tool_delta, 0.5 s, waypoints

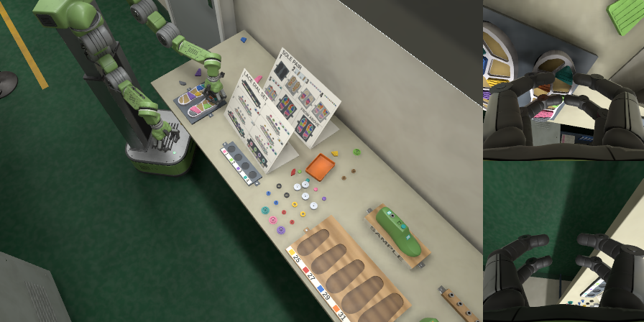R -475 1526 933, 15 98 -13, 63 0 77, 37, tips 18 -27 131, 18 26 131, -18 26 131, -18 -26 131. L -271 1559 1216, -11 98 -16, 83 0 -57, 24, tips 18 20 131, 18 -20 131, -18 -9 130, -18 8 130. Base. Camera 1593, -7 88 48, 100 8 0

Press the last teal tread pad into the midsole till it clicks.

R500500500500500500499t500500500i500499500m500500500r500500500 L499500495500500500505t500503500i500497500m500487500r500514500
